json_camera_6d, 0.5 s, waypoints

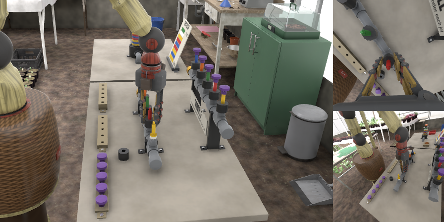R -57 27 1237, -4 88 46, 93 20 -30, 35. Camera 697, 4 -89 -46
{"arm": {"position": [-0.057, 0.027, 1.237], "rotation": [0.362, -0.420, 0.832, 0.931, 0.202, -0.304], "gripper": 0.035}}

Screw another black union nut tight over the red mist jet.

{"arm": {"position": [-0.057, 0.028, 1.236], "rotation": [0.368, -0.414, 0.833, 0.929, 0.202, -0.310], "gripper": 0.052}}
